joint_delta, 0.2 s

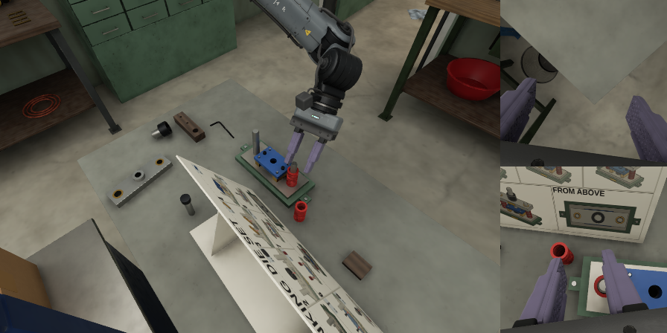R joints -15 54 -65 116 66 -54 -131, 255 -341 139, 55 -33 -77, -51 -86 0, 38. L joints 94 11 -115 97 -58 -3 -107, 452 -10 307, 9 -13 -99, -97 20 -11, 94. Torso joints 670. Base. Camera 643 -398 627, -60 -9 -79, -8 100 -5

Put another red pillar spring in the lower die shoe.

R545395520444598449404514 L500499500499500500500500 B500500500
